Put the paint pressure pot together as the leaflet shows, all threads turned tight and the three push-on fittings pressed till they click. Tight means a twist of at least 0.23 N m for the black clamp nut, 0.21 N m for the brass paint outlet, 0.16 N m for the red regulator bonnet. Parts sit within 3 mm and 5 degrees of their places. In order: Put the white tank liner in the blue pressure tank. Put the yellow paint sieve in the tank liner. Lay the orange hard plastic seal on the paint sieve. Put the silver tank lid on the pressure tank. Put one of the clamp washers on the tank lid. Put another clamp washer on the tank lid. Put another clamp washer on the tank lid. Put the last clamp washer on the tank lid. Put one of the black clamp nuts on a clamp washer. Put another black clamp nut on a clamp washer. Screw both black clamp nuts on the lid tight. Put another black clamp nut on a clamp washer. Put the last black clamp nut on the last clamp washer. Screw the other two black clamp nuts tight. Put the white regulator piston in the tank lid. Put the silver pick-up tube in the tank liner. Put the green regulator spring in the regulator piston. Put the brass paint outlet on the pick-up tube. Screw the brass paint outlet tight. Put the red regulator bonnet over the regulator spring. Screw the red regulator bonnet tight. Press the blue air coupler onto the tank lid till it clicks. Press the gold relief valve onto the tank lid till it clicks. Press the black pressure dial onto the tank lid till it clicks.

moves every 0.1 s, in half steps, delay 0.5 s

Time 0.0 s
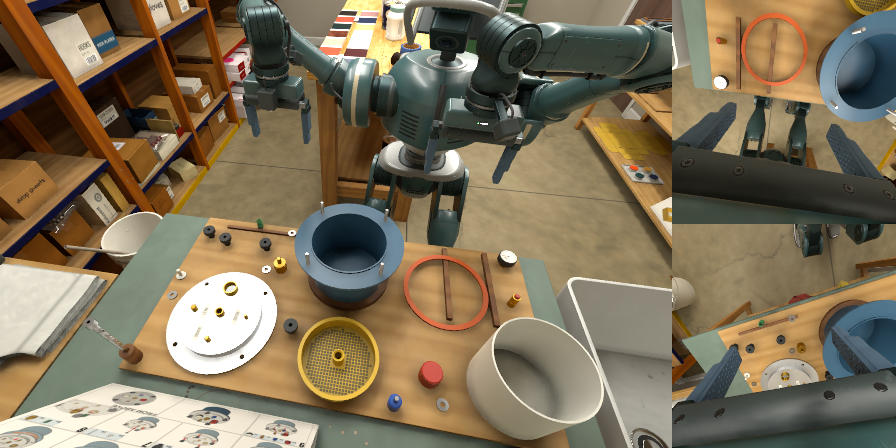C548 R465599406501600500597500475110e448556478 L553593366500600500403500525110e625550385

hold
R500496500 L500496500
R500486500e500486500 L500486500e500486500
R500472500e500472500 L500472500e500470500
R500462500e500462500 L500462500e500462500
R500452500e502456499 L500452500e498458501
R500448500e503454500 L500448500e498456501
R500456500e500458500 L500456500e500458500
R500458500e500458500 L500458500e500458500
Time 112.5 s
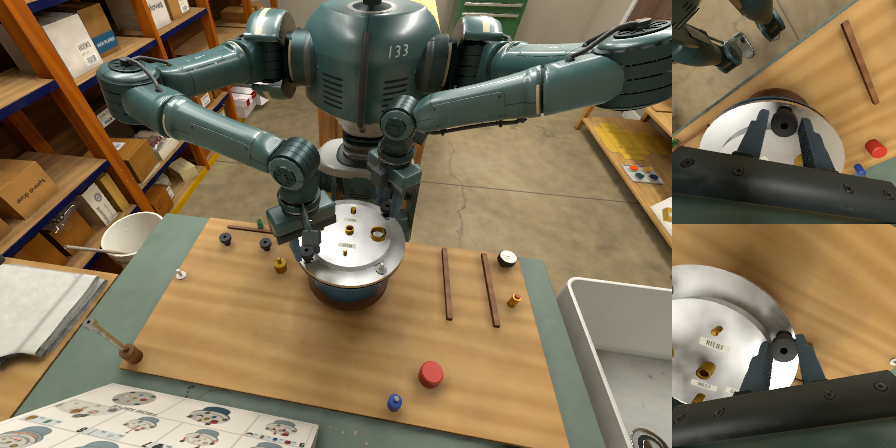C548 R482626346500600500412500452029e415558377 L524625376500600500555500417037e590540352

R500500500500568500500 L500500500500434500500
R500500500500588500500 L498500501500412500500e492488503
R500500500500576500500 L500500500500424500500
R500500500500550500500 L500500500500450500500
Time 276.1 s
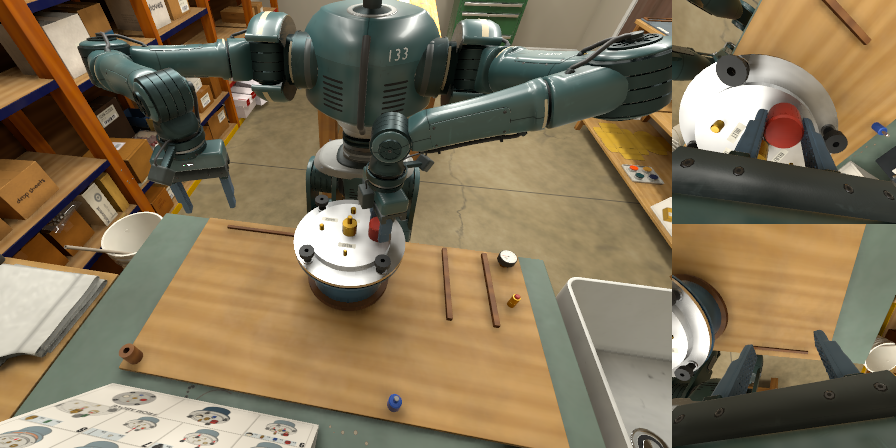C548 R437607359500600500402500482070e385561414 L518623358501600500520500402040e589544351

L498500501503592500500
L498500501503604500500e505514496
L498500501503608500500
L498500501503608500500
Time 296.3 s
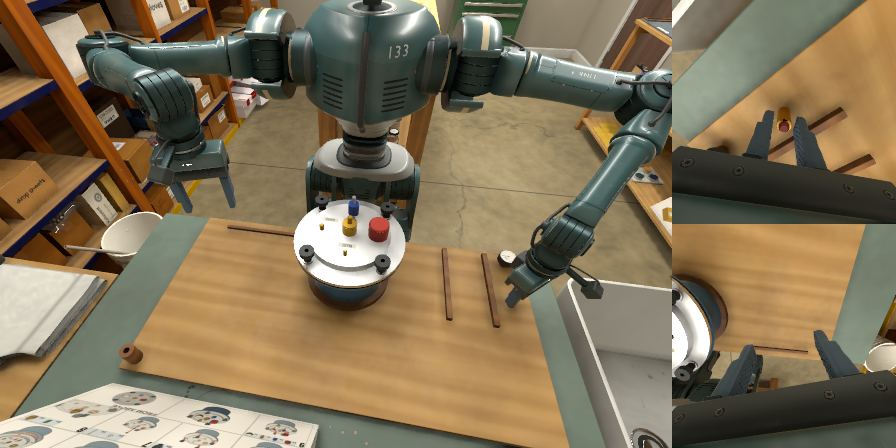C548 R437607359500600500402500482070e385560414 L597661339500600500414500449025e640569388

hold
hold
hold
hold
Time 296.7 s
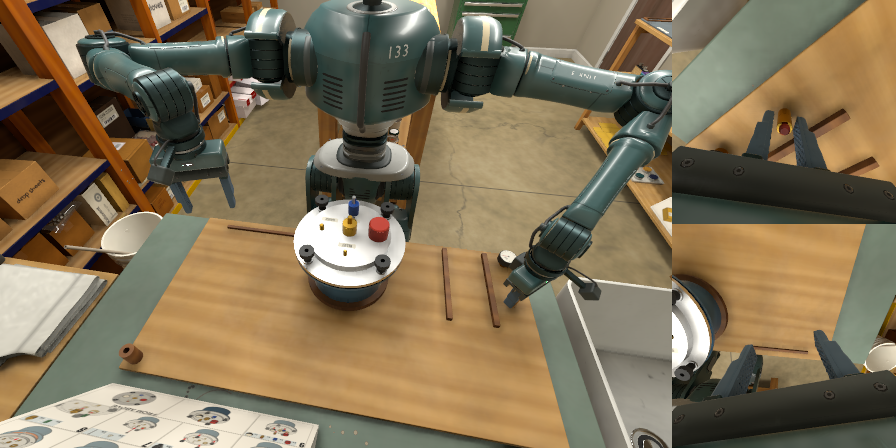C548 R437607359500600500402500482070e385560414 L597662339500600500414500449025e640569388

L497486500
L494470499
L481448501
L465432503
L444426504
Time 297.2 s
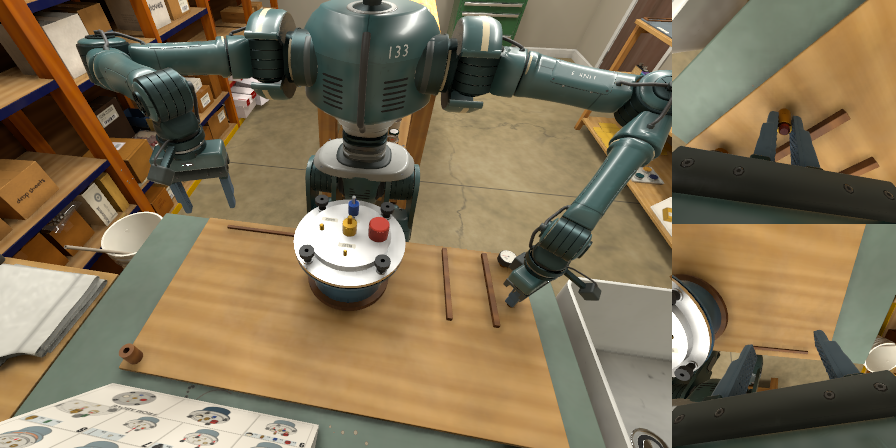C548 R437607359500600500402500482070e385560414 L597663339500600500414500449015e640569388

L425430505
L411438507
L407446508
L404448507
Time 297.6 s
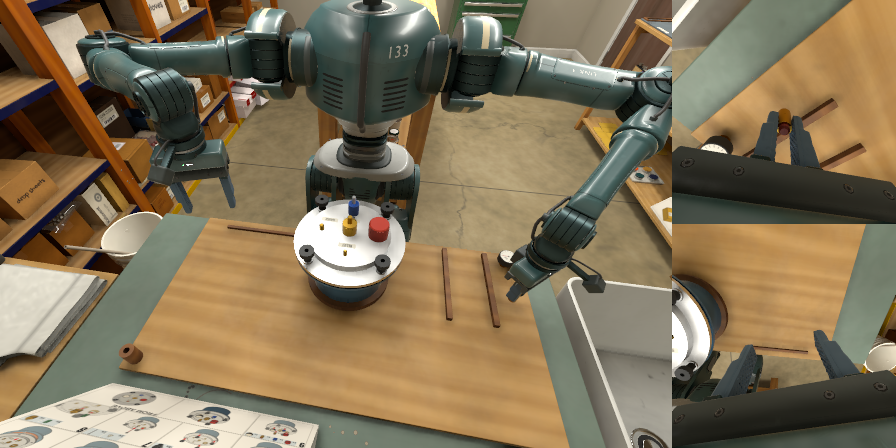C548 R437607359500600500402500482070e385560414 L594654339500600500414500449015e641568389

L404448507
L403448506e442470436
L403450506e437466440
L403450506e429468443
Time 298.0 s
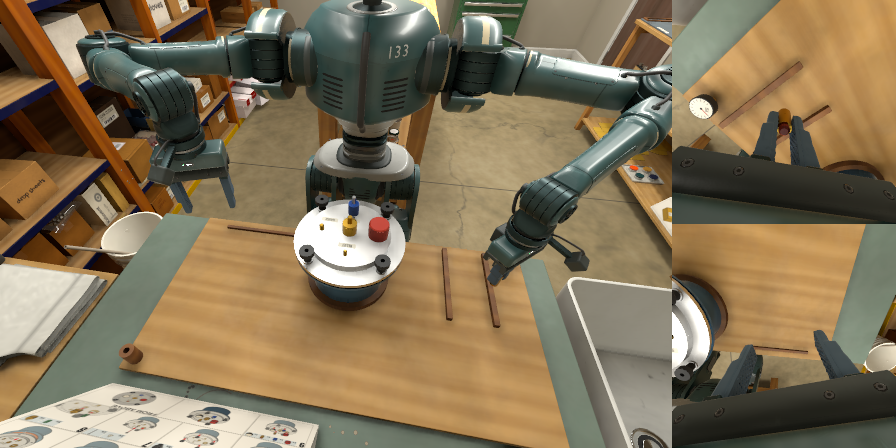C548 R437607359500600500402500482070e385560414 L577639340500600500414500449015e637565383

L403448506e425468448
L403448506e419468452
L406450506e416470459
L406450506e414472466
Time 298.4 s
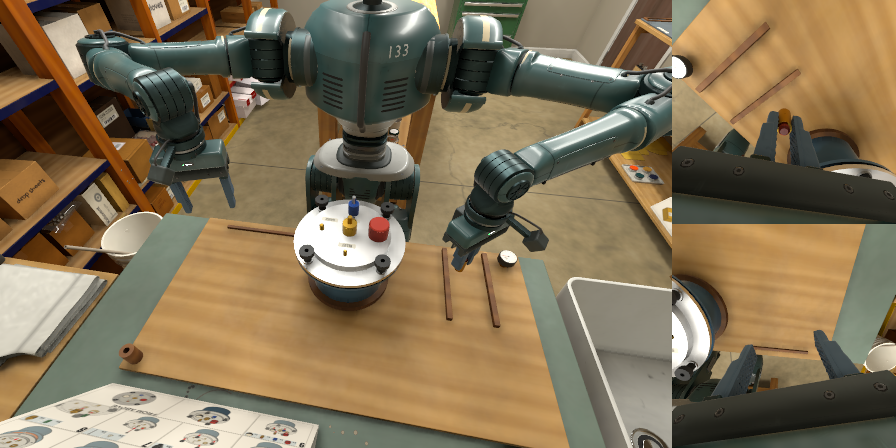C548 R437607359500600500402500482070e385559414 L555628342500600500414500449015e626560369

L404450507e411468473
L401454507e408472478
L406466506e412478484
L420492506
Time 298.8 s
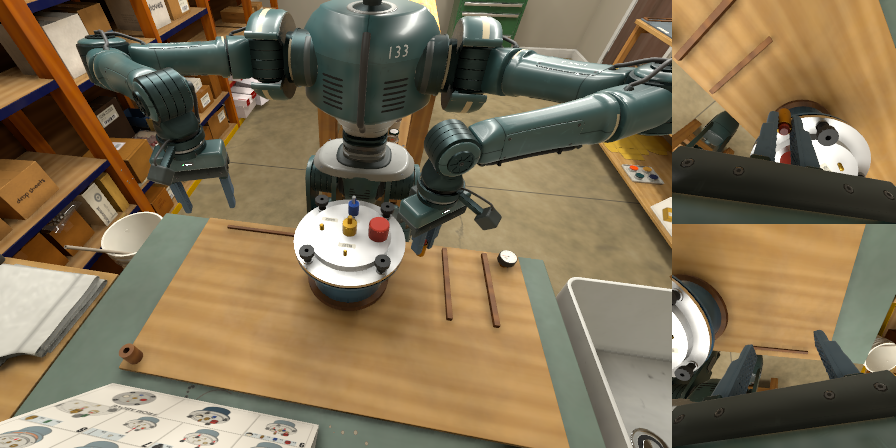C548 R437607359500600500402500482070e385560414 L536618343500600500414500449015e609553357

L439518504
L464532501
L486530501
L497520500
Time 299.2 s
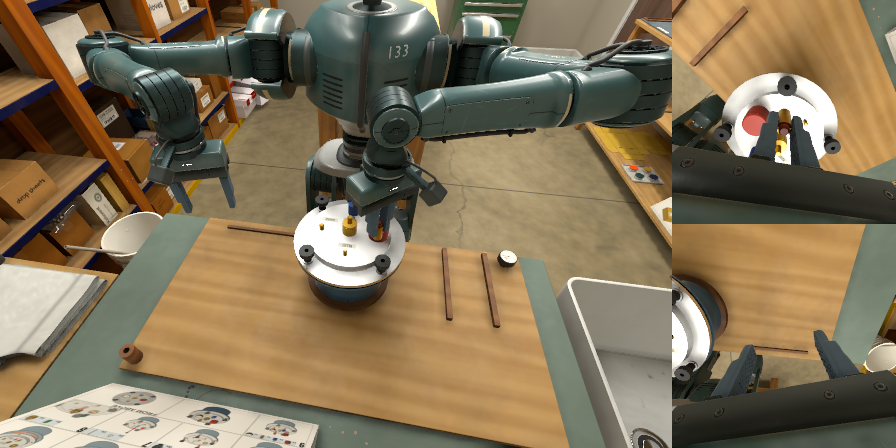C548 R437607359500600500402500482070e385560414 L512606345500600500414500449015e590546350

hold
hold
hold
L501504502
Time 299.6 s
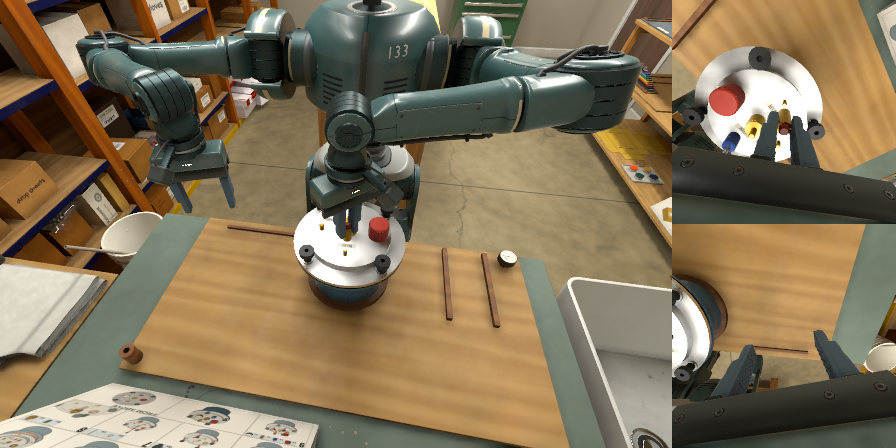C548 R437607359500600500402500482070e385560414 L501610345500600500414500449015e576546348

L501512502
L500524500
L498530501
L500530503
L500528503500498500500
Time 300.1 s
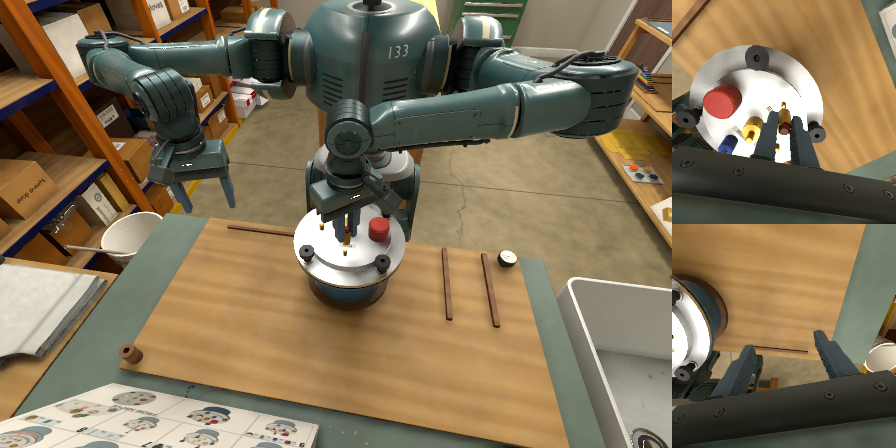C548 R437607359500600500402500482070e385560414 L500611345500600500414500449015e576548348

L500524503
L500522500
L503524500
L503526500
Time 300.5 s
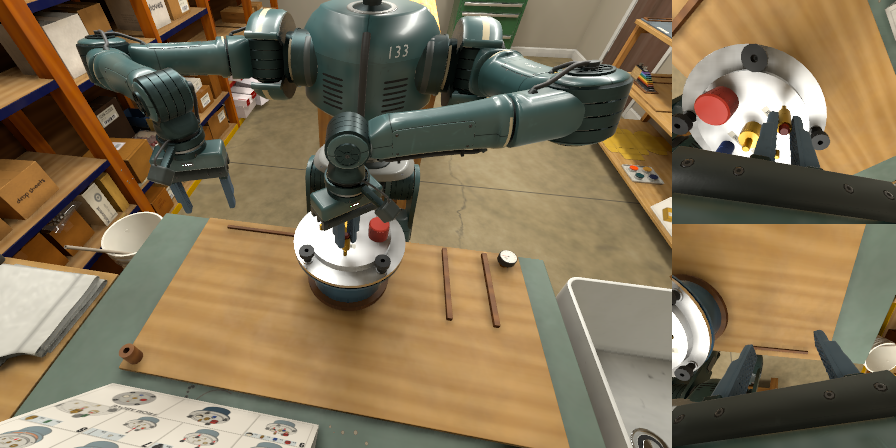C548 R437607359500600500402500482070e385560414 L500617345500600500414500449015e575550347

L503530500
L503534500
L503532500
L503532500
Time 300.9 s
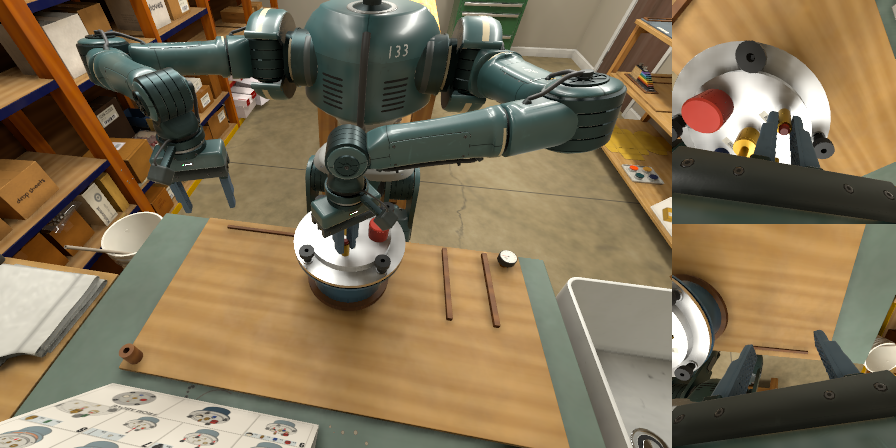C548 R437607359500600500402500482070e385559414 L500621346500600500414500449015e575553346

L503528500
L503524500
L503514500
L503506500
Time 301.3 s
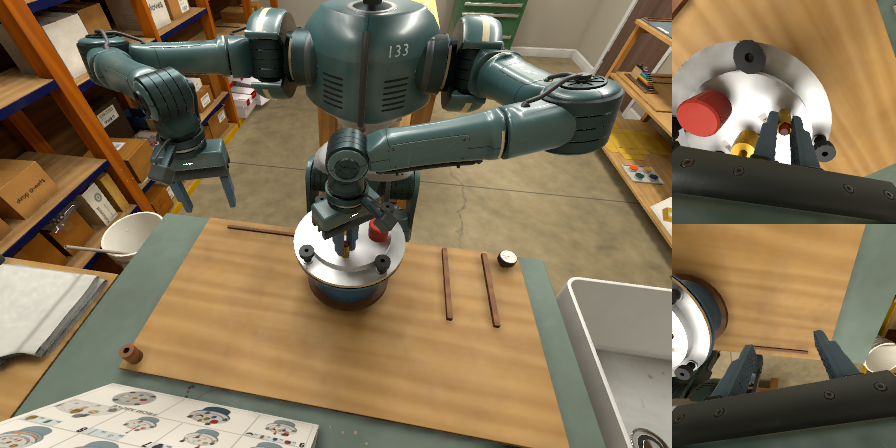C548 R437607360500600500402500482070e385559414 L500622346499600500414499448016e575554346

L503500500
L503496500
hold
hold
L500500500500500500500
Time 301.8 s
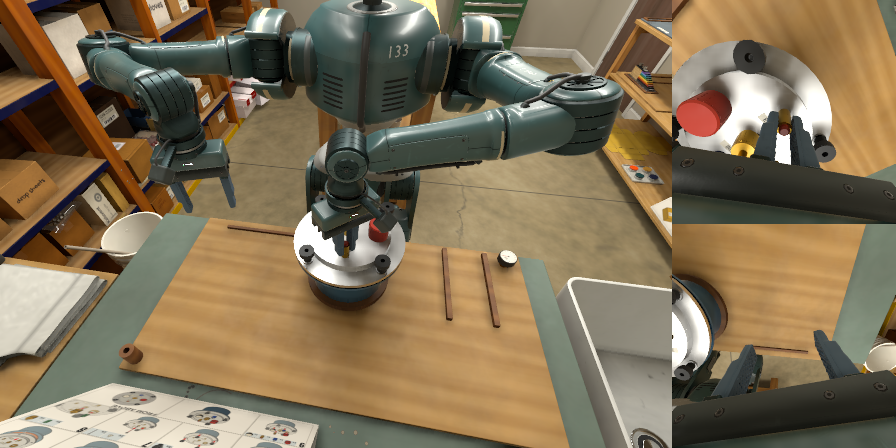C548 R437607359500600500402500482070e385560414 L500622346500600500414499449015e575554346

hold
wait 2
L501500502500500500511
hold
hold
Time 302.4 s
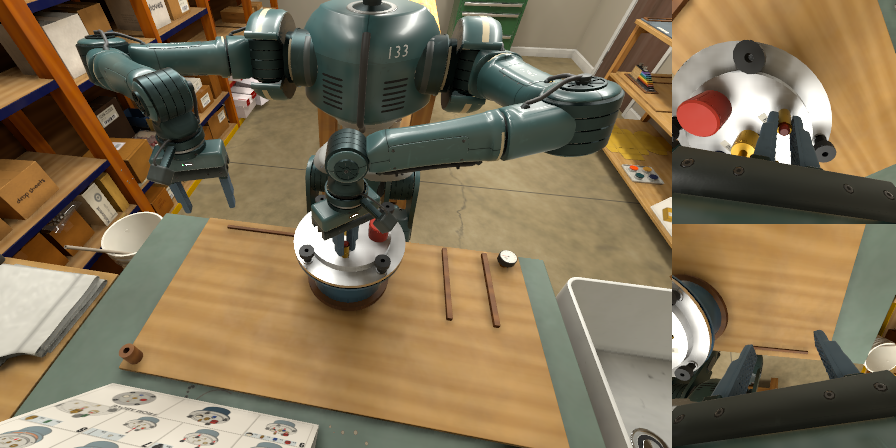C548 R437607359500600500402500482070e385560414 L500622346500600500414500449015e575554346

hold
L499496498
L500484497
L502468499502500499535
L506446501502498499500
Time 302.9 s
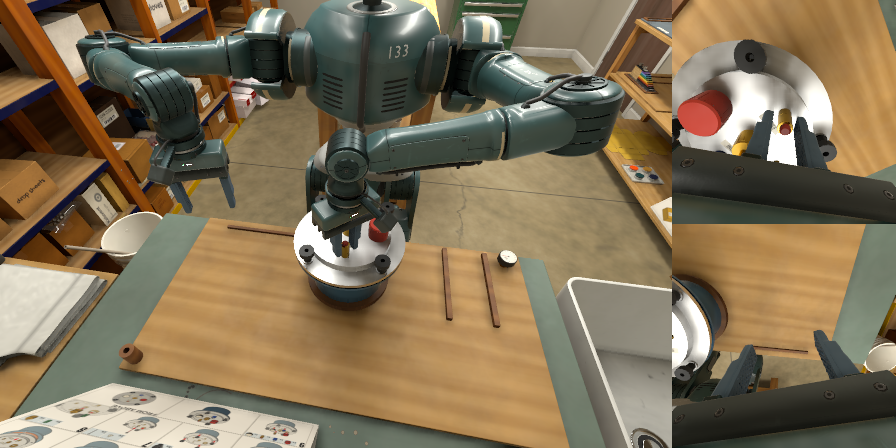C548 R437607359500600500402500482070e385560414 L500622346500600500414500449026e575554346

L514434502500496500500
L535436507500492500500
L558454512500490500500
L579486517500490500500
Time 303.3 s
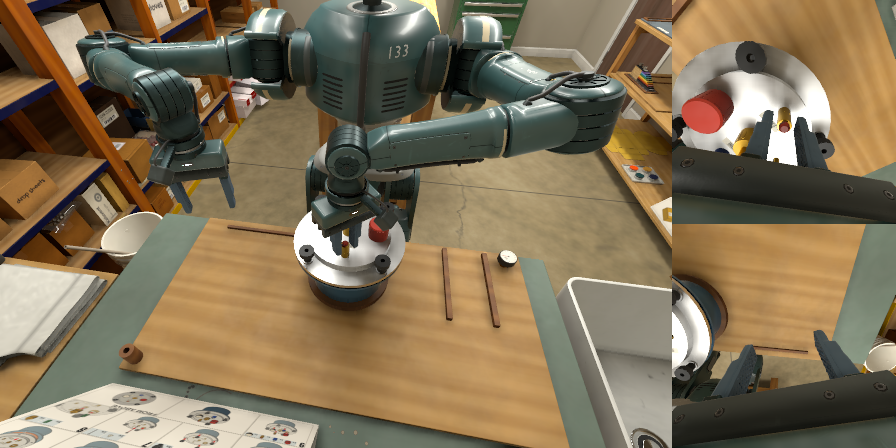C548 R437607359500600500402500482070e385560414 L500620346500600500414500449027e575553346

L590518519500490500500
L592538518502492499500e589514525
L593546519502492499500
L593546519500492500500
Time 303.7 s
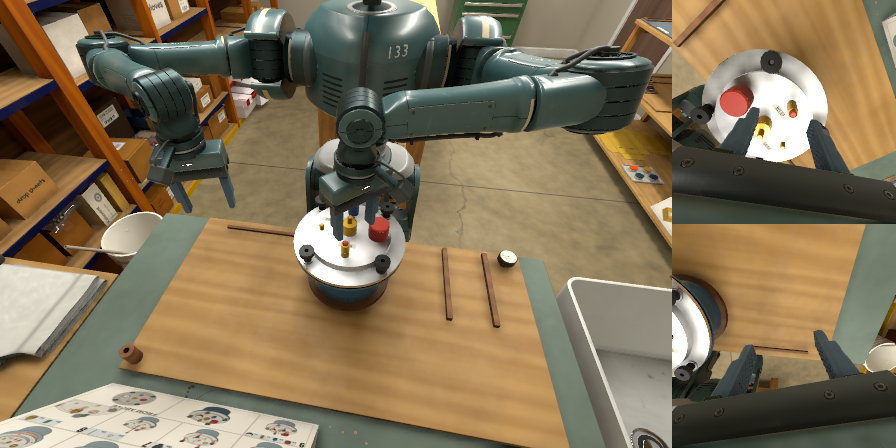C548 R436607359500600500402500482070e385560414 L506607347500600500417500445061e580547348

L594548521502492499500
L593550519502492499500
L593550519499492498500
L591548521499492498500
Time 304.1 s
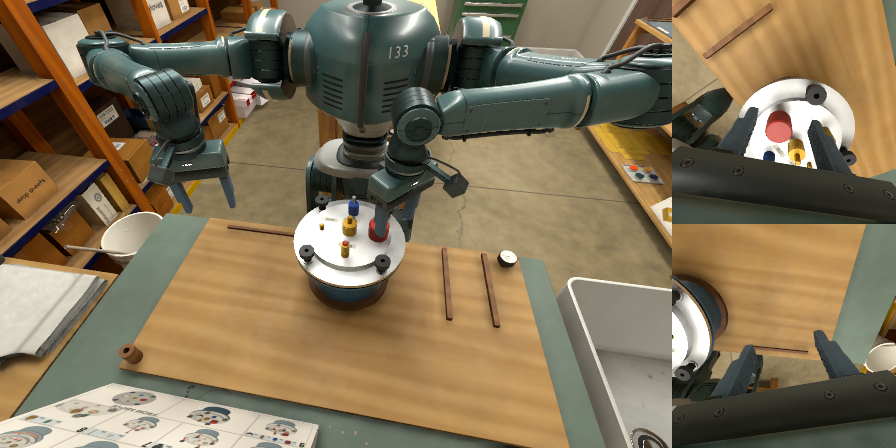C548 R437607359500600500402500482070e385560414 L526611351500600501421500439061e598548353

L591548521502492499500e575530577
L592548518502492499500e568526584
L592548518500492500500
L593548519499494498500
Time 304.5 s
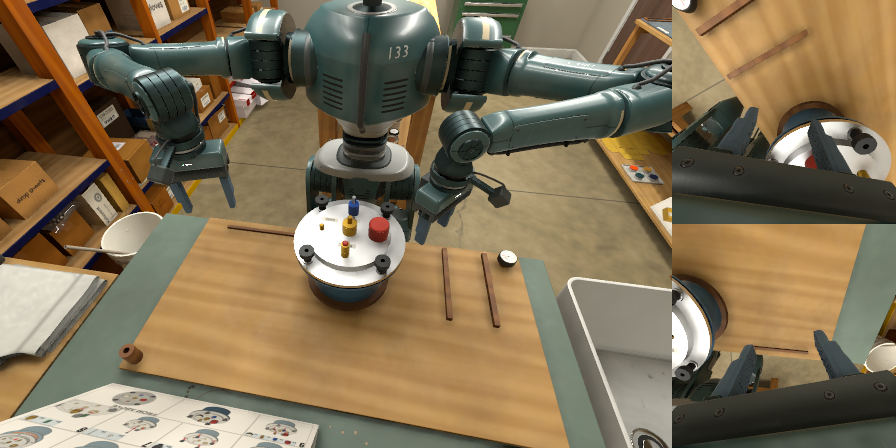C548 R437607359500600500402500482070e385560414 L546622355499600501425500434061e618555363

L593548519499492498500
L593548519500492500500
L590546519502492499500
L589546517500492497500
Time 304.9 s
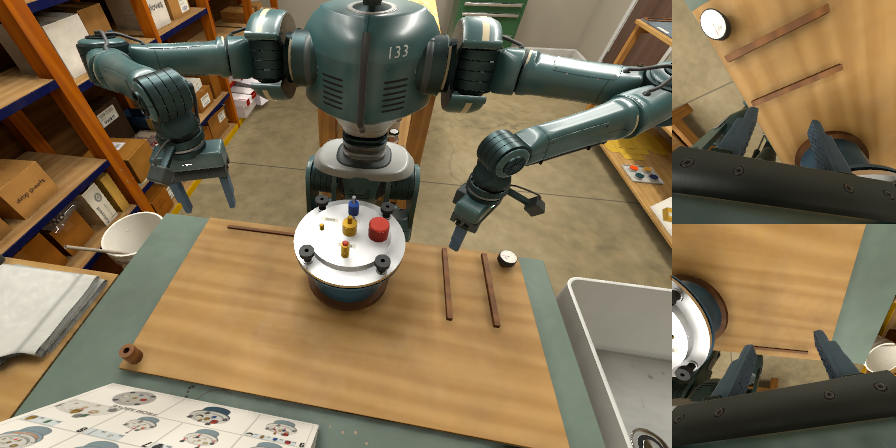C548 R437607359500600500402500482070e385560414 L567633360500600501429500430061e635562380

L575540515499494498500
L555530512500496500500e504510556
L533516505
L514506502500498500500
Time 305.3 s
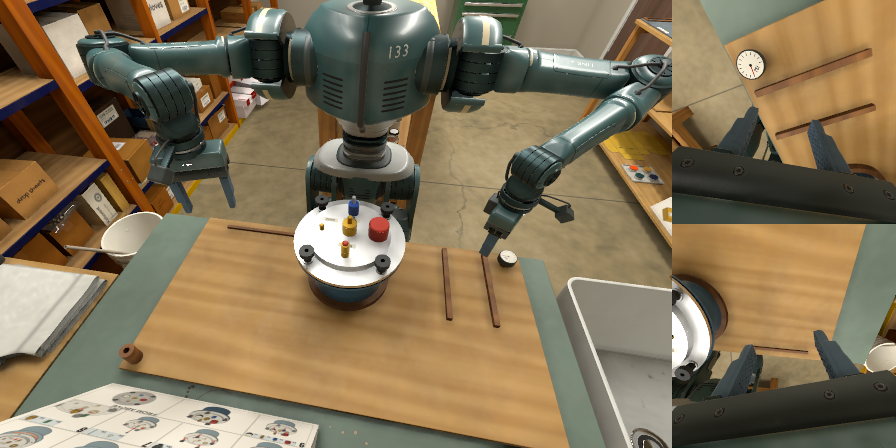C548 R437607359500600500402500482070e385560414 L587643364499600501433500426061e646569404

hold
hold
hold
hold
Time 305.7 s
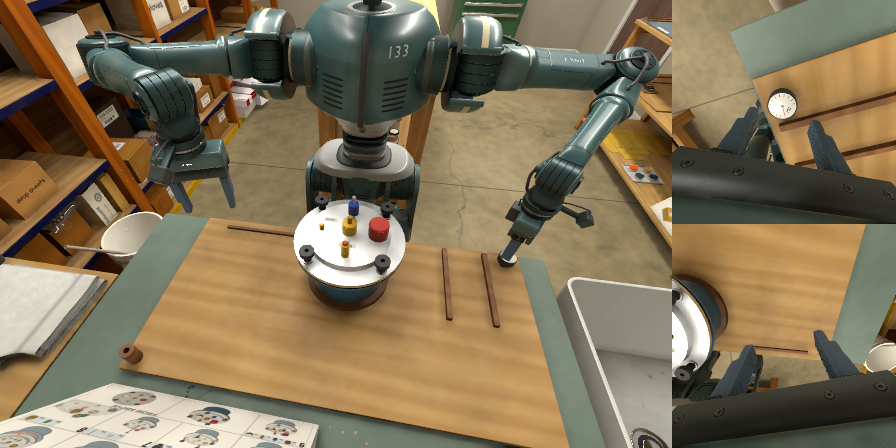C548 R437607359500600500402500482070e385560414 L602651367500600501436500423061e648571421

L499504498500496500489
L499510498499490498500
L499516498499484498500
L499522498500480500500
L500528497500482500500
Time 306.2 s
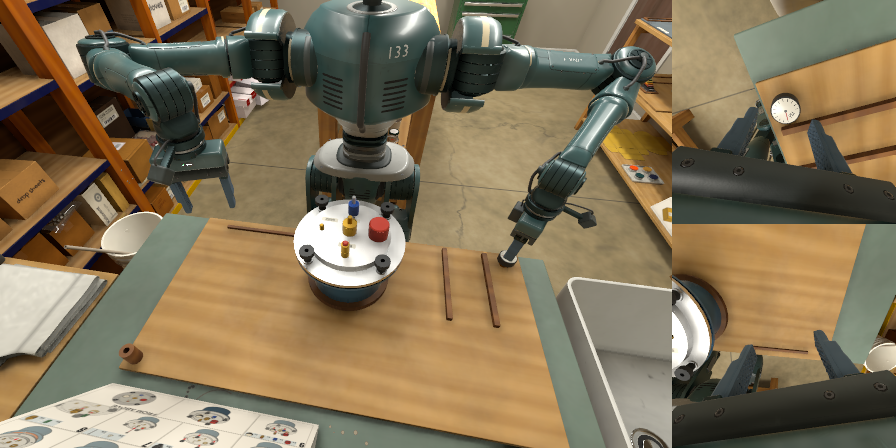C548 R437607359500600500402500482070e385560414 L603652368500600501436500423061e648571422

L499530498500488500500
L500528500500494500500
L501524502
L502518499e501494484
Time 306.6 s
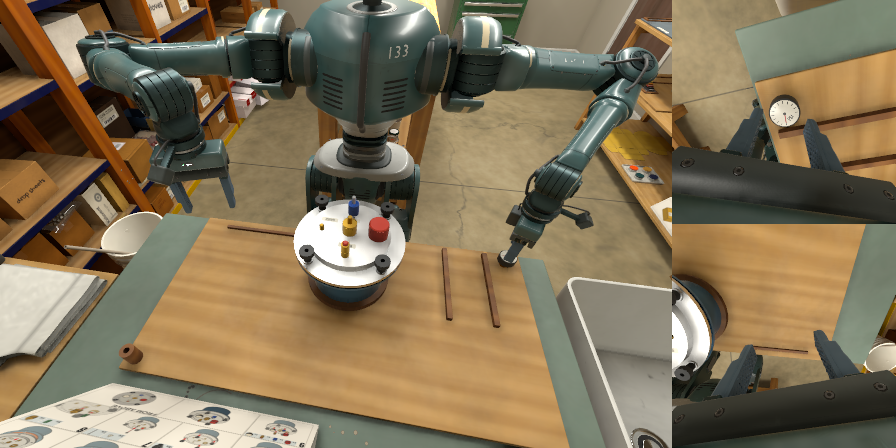C548 R437607359500600500402500482070e385560414 L603654367501600500442500418050e648571421

L500512500e501494487
Le499498496
hold
hold
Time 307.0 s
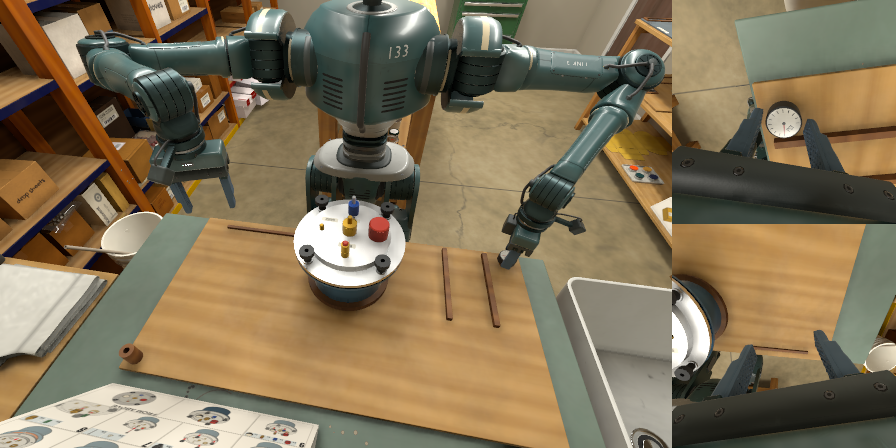C548 R437607359500600500402500482070e385560414 L603661367501600501451501413050e648571416

L500500500500498500480
hold
hold
hold
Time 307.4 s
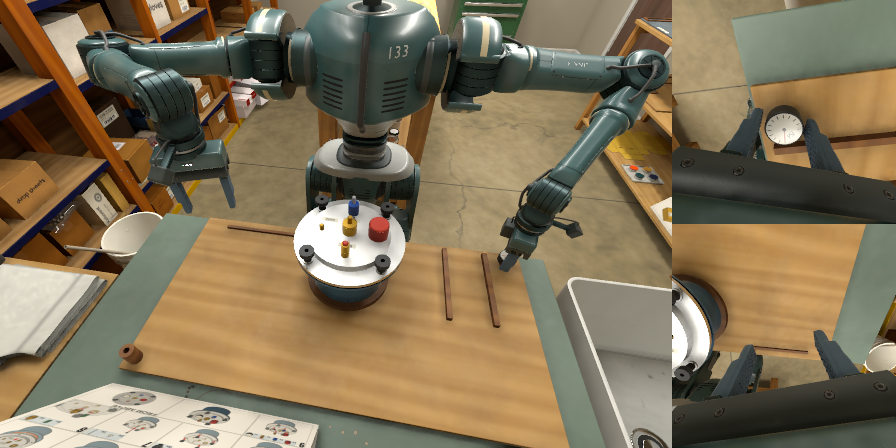C548 R437607359500600500402500482070e385560414 L603663367500600500451501413050e648570414

hold
hold
L500488500500504500500
L500474500500508500500
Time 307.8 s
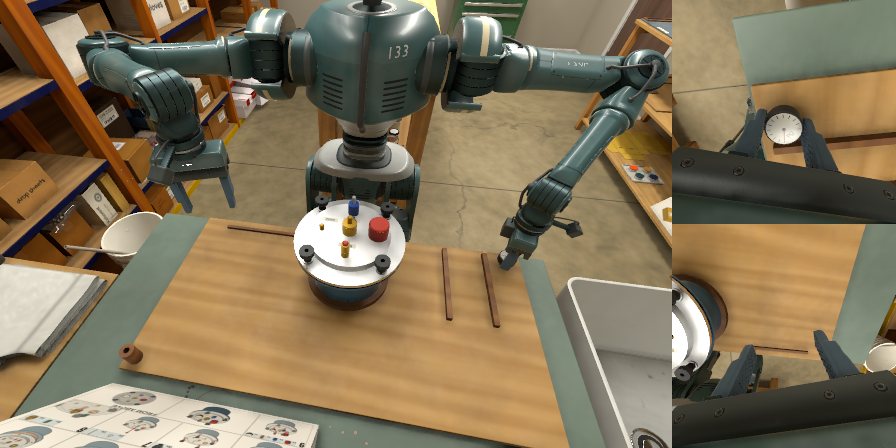C548 R437607359500600500402500482070e385560414 L603663367500600500451501413041e648570414

L497454500500514500500
L494436499500522500500
L487428499500530500500
L482430498500534500500
L472436498500534500500
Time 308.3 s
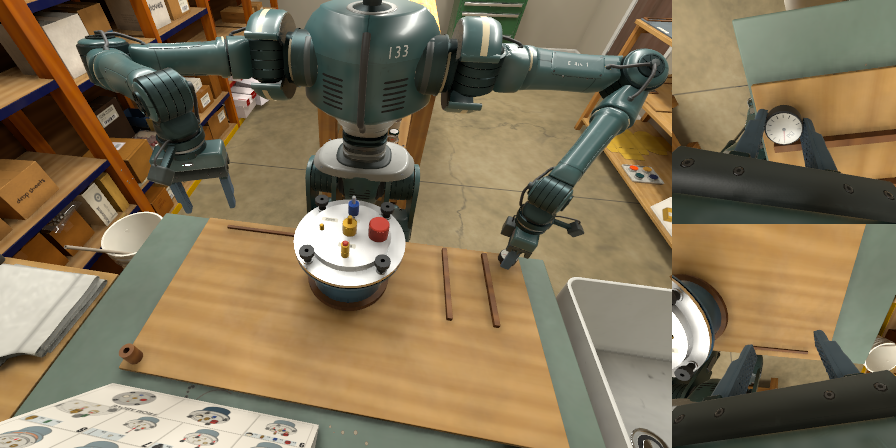C548 R437607359500600500402500482070e385560414 L603662367501600500450501413040e648570415

L462442498500534500500
L450450499500534500500
L440456499500534500500
L430462499503534500500
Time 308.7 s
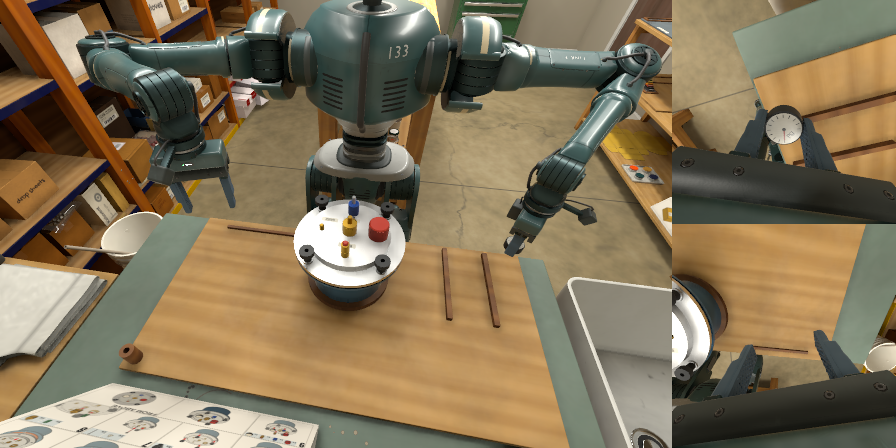C548 R437607359500600500402500482070e385560414 L601647367500600500434500425040e648569421

L423468499506536501500
L420470498506536501500
L420470498504534502500
L420468498501534502500e456480404
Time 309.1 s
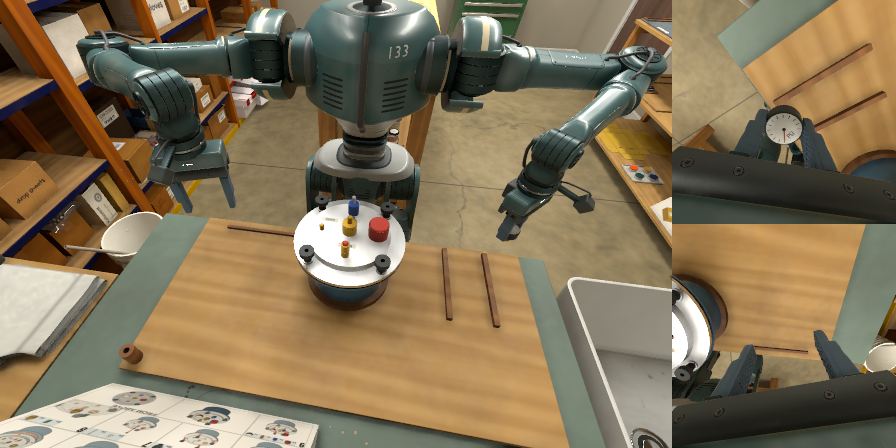C548 R437607359500600500402500482070e385560414 L591635367500600500417500444040e648569417

L420470496498534501500e447476405
L419470494496536501500e440474410
L419470497494536502500e433474417
L419470497497534502500e429472425
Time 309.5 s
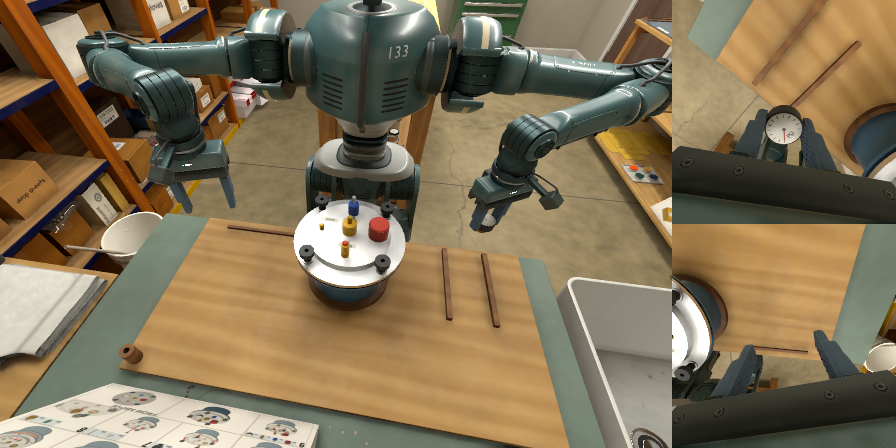C548 R437607359500600500402500482070e385560414 L574627366501600503405501469040e644567398

L419470497500534503500
L420470496500534500500
L419468497500534500500
L419468497500534500500
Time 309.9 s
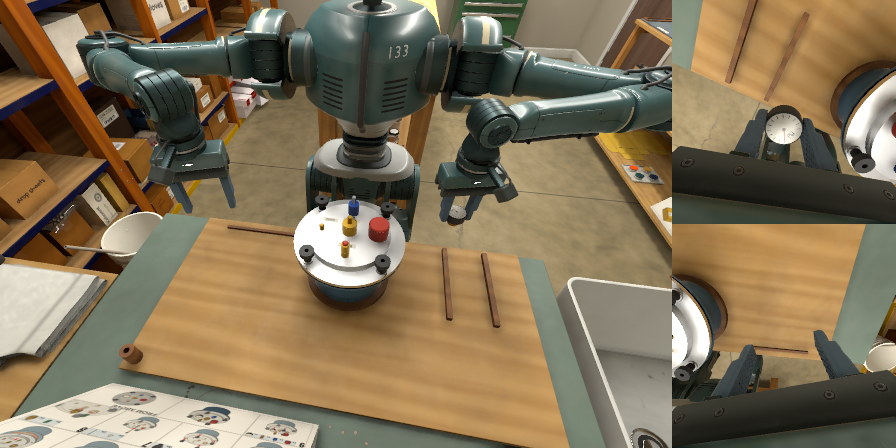C548 R437607359500600500402500482070e385560414 L557620365501600501400501496040e633562376

L420470498500536500500
L419470497500536503500
L419470497500534503500e419478477
L422470497500534500500
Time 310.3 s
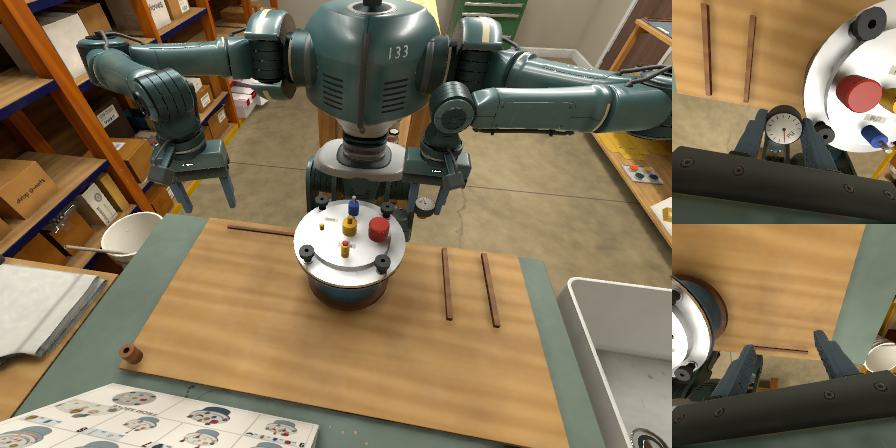C548 R437607359500600500402500482070e385560414 L539614365501600500402501522040e616557360

L420470496500534500500
L422472497498534501500
L423474499498534501500
L426480497498534501500
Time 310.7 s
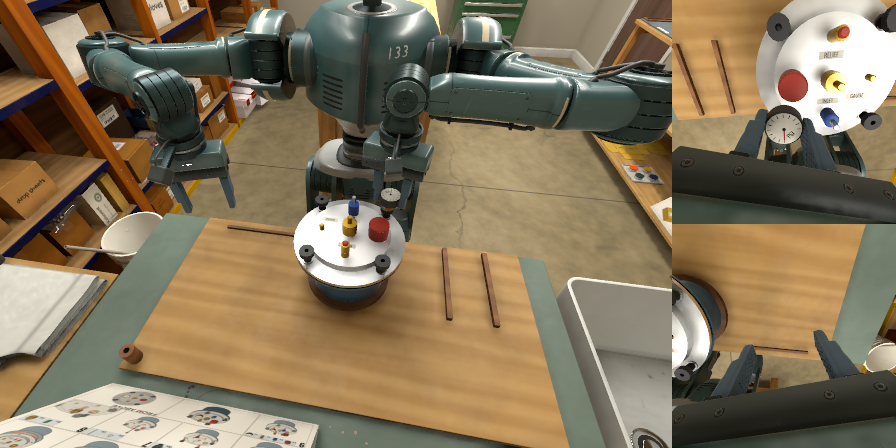C548 R437607359500600500402500482070e385560414 L520607364500600500412500548040e597553351

L433490496500536500500
L444506498500536500500
L457522499498534501500
L474542499498532501500
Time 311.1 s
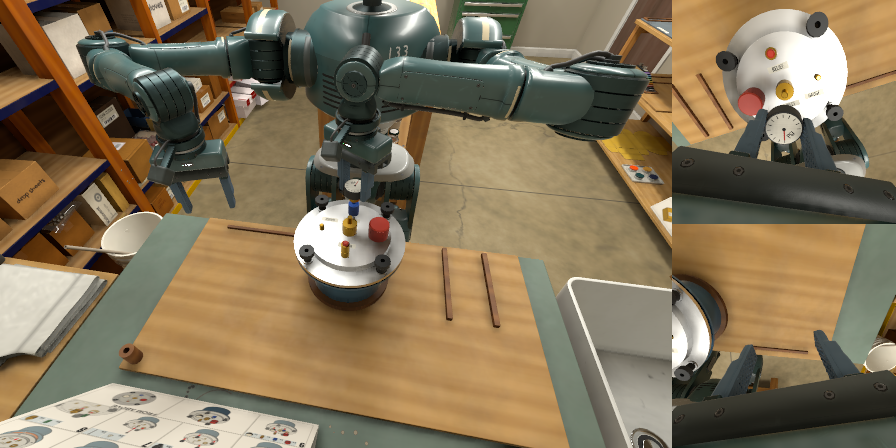C548 R437607359500600500402500482070e385560414 L505601363500600500425500567040e579549348

L487554499500530500500e489526495
L494550499500524500500e495522496
L497534500500514500500
L500516500500506500500
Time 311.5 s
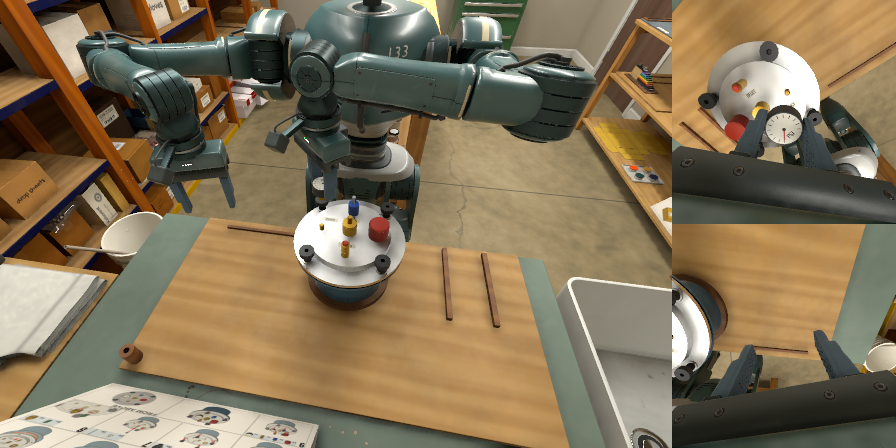C548 R437607359500600500402500482070e385560414 L489600363500600500449500586040e564549347

hold
L502500499
hold
hold
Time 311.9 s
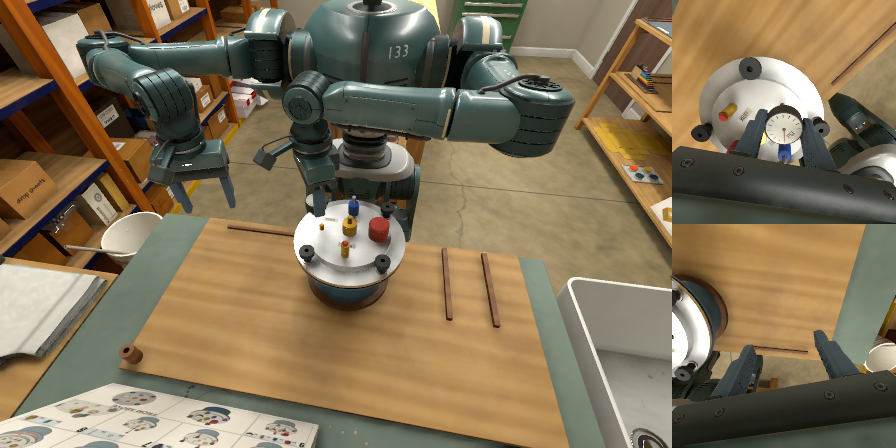C548 R437607359500600500402500482070e385560414 L486610363500600499468501595040e560554347

L501506502
L504512502
L508522501
L510528500501498502500
L508530501
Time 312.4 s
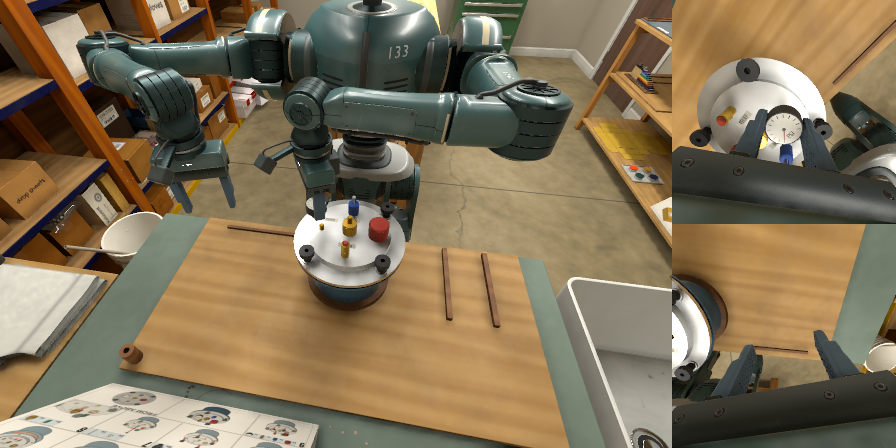C548 R437607359500600500402500482070e385560414 L486611363500600499469501595040e560556347

L506528501
L503526500
L501522502
L501520502
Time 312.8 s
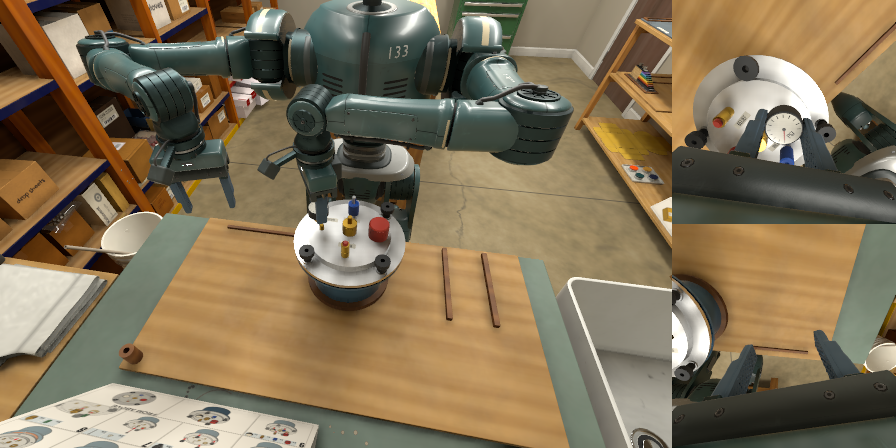C548 R437607359500600500402500482070e385560414 L487615363500600499469501595040e561557346

L500520500
L500524500
L500530500
L501532502
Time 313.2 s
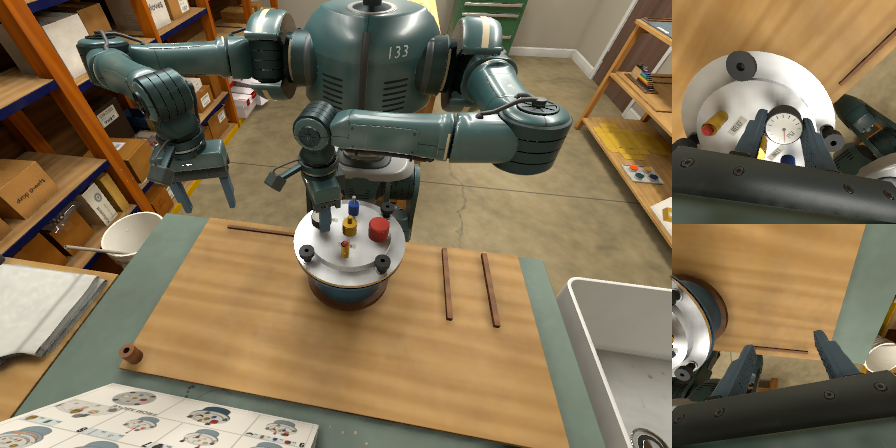C548 R437607359500600500402500482070e385560414 L488621363499600500468500595040e562561346

L501534502500500497500
L503530500
L503524500
L501516502
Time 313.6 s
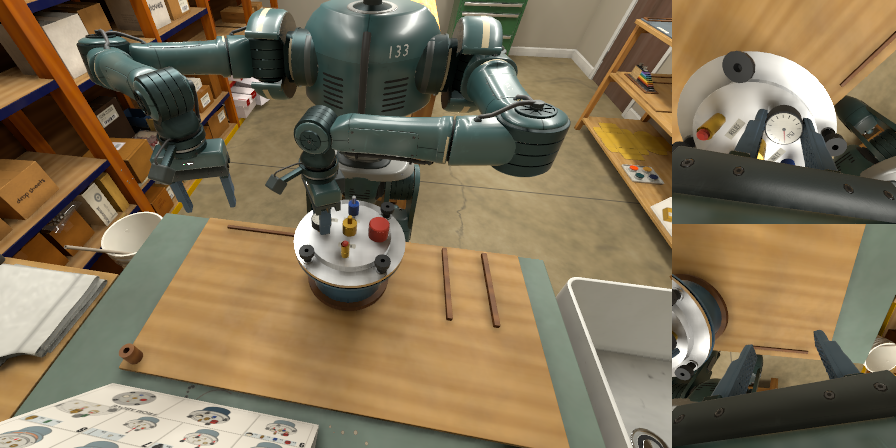C548 R437607359500600500402500482070e385560414 L488622363499600499468500595040e562562346

L501506502
L501502502
L501498502
hold
hold
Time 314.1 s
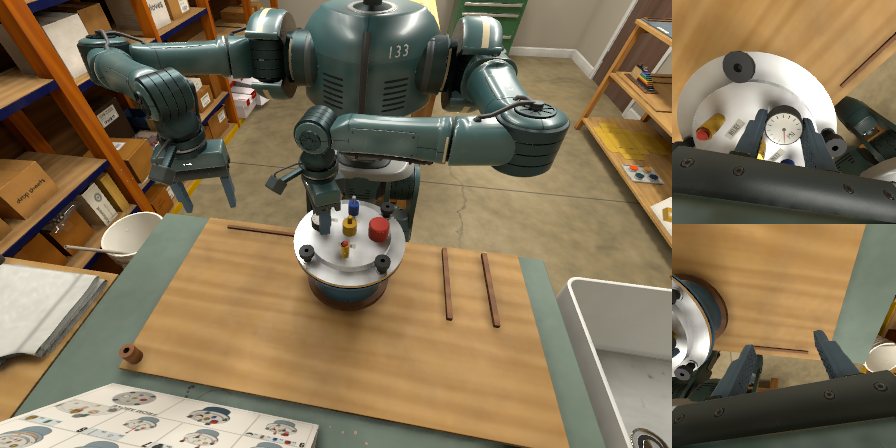C548 R437607359500600500402500482070e385560414 L488623363499600499468501595040e562562346

L501498502502500499511
hold
hold
hold
L499494498
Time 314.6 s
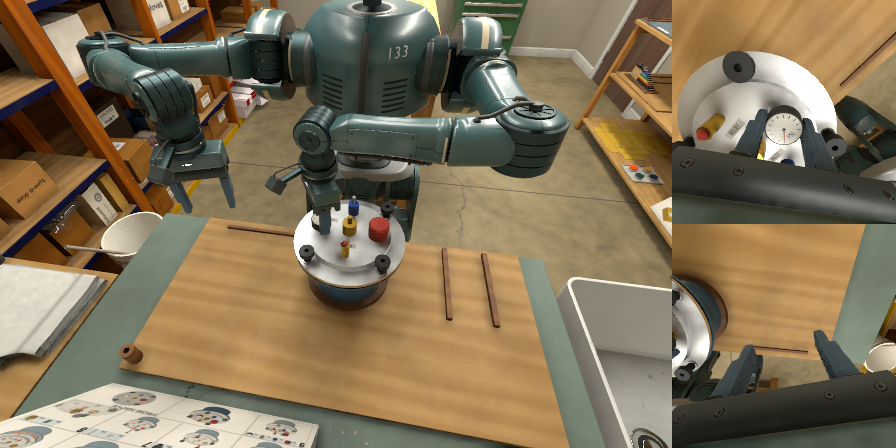C548 R437607359500600500402500482070e385560414 L488623363499600499468500595040e562562346

L500484500
L503464500500496500519
L506442498500488500500
L516430496500478500500
